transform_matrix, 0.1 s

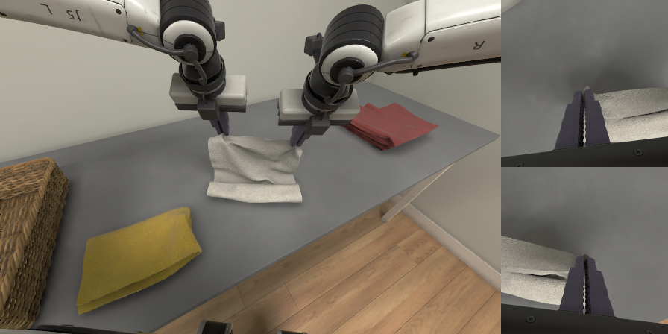R 527 -72 953, 48 4 -88, 9 -100 0, 4. L 533 116 969, 48 3 -88, 5 -100 -1, 4. Base. Head 6 46. Camera 150 8 1234, 69 7 -72, 10 -100 0
right matrix: 0.873 0.091 0.479 0.527 0.082 -0.996 0.041 -0.072 0.480 0.004 -0.877 0.953; gripper: 0.004
left matrix: 0.877 0.051 0.477 0.533 0.040 -0.999 0.032 0.116 0.478 -0.009 -0.878 0.969; gripper: 0.004
base: 0.000 0.000 0.000
head: 0.099 0.799

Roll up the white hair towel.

right matrix: 0.882 0.091 0.463 0.510 0.085 -0.996 0.035 -0.073 0.464 0.008 -0.886 0.963; gripper: 0.006
left matrix: 0.886 0.051 0.461 0.514 0.042 -0.999 0.028 0.116 0.462 -0.006 -0.887 0.980; gripper: 0.006
